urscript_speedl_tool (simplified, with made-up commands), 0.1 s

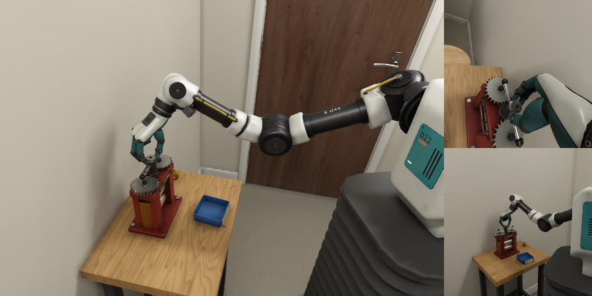R -188 545 721, 1 100 1, -79 1 -61, 20, tips 16 29 123, 24 64 125, 6 64 124, -10 41 57, -22 41 52. Base. Camera 789, 3 57 82, 100 -4 0

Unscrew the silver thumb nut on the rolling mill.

speedl(in_tool([-0.002, 0.005, 0.000, 0.00, -0.01, -0.29]), a=5)
rq_move(239)
set_thumb([0.000, -0.078, 0.020])
set_index([0.001, 0.043, 0.011])
set_middle([-0.003, 0.023, 0.006])
set_ring([0.000, 0.000, 0.000])
set_little([0.000, 0.000, 0.000])
set_base([0.000, 0.000, 0.00])
